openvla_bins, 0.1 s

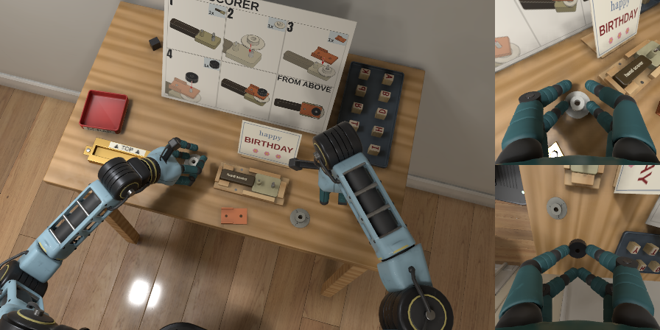R 186 48 1099, 14 37 92, 15 -92 35, 21, tips 18 -18 131, 19 19 131, -19 6 127, -19 -6 127. L -127 -16 1217, 60 -20 78, 61 74 -28, 18, tips 19 18 131, 19 -16 130, -19 -22 132, -19 22 132. Base. Camera 1964, 0 -35 -94

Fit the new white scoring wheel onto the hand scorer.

128 128 128 128 128 128 15 128 128 128 128 128 128 128 128 128 128 128 128 128 127 126 128 128 128 51 128 128 128 128 128 128 128 129 128 128 128 128 128 128 128
